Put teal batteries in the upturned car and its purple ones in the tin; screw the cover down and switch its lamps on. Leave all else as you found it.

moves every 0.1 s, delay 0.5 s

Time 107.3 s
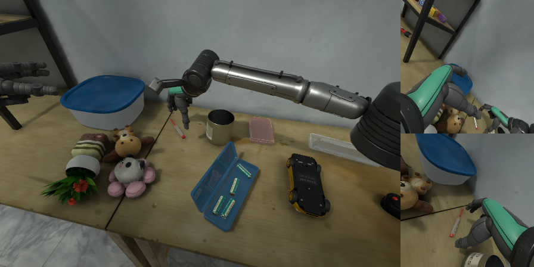C542 R485584365498600503451497587084t515497624i524596625m506596625r490540566l479539560e568534294 L425540332575521563564500423096t515512623i523394624m506394625r490460567l479461560e371543207 E494525

hold
R500508499
R500517499
R501522498
R501518499500501500500
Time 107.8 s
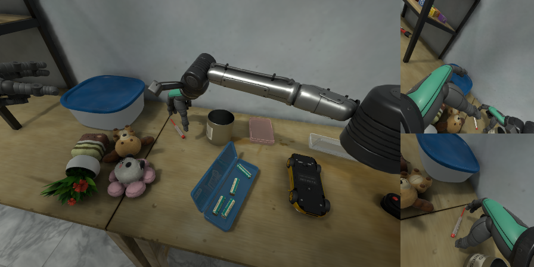C542 R485587366500600500451500587084t515497624i524596625m506596625r490540566l479539560e566535295 L425540332575521563564500423096t515512623i523394624m506394625r490460567l479461560e371543207 E494525

R500513499
R500511499
R500510500
R500509500e499501500
R500505500
hold
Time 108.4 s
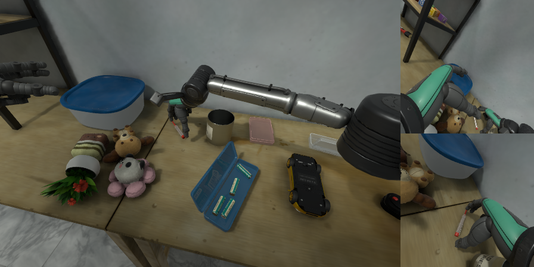C542 R485594366500600500451500587084t515497624i524596625m506596625r490540566l479539560e566538294 L425540332575521563564500423096t515512623i523394624m506394625r490460567l479461560e371543207 E494525

hold
hold
hold
hold
R500500499
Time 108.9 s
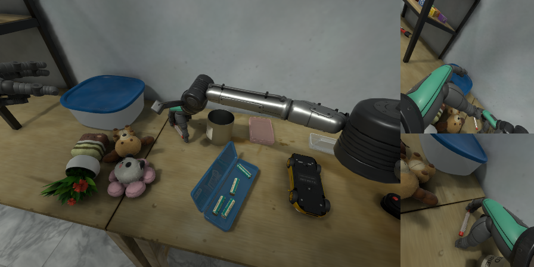C542 R485599366500600500452500588084t515497624i524596625m506596625r490540566l479539560e565540294 L425540332575521563564500423096t515512623i523394624m506394625r490460567l479461560e371543207 E494525

R500501499
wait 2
Rt500505500i500495500m500495500
hold
Rt500504500i500495500m500494500
Rt500504500i500495500m500494501
Rt500504500i500495500
Rt500504500i500495500m500495500
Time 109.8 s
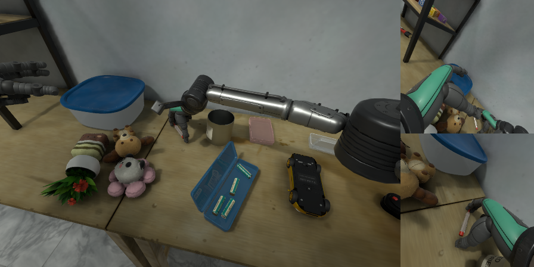C542 R485599366500600500452500588084t515497624i524596625m506596625r490540566l479539560e565540294 L425539332575521563564500423096t515512623i523394624m506394625r490460567l479461560e371543207 E494525

Rt500504500i500495500m500495500
Rt500504500i500495500m500495500
Rt500500499i500495500m500495500
Rt500499500i499500500m500495500
Rm500495500
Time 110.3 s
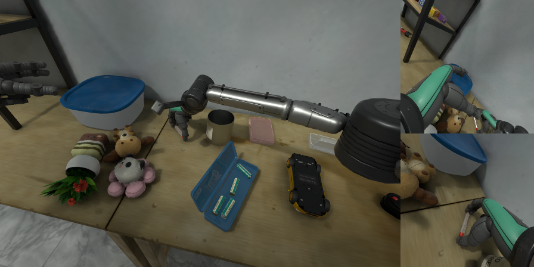C542 R485599366500600500452500588069t515505625i524587625m506590625r490540566l479539560e565540294 L425539332575521563564500423096t515512623i523394624m506394625r490460567l479461560e371543207 E494525

Rm500495500
Rm500495500
Rt500505500i500498500m500499500
Rt500507500i500497500m500499500r500500498l500500498
Rr500500497
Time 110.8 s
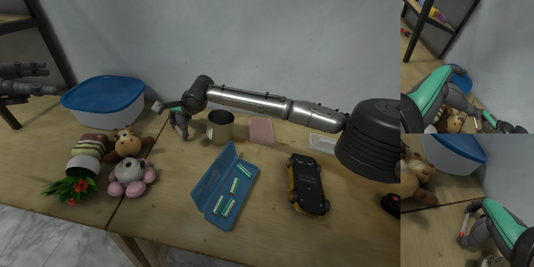C542 R485599366500600500452500588064t515505624i524583625m506584625r490540566l479539560e565540294 L425539332575521563564500423096t515512623i523394624m506394625r490460567l479461560e371543207 E494525

Rt500506500i500497500m500498500r500500497l501500497
Rr500500497
Rl500501498
hold
Rr500501498l500501499
hold
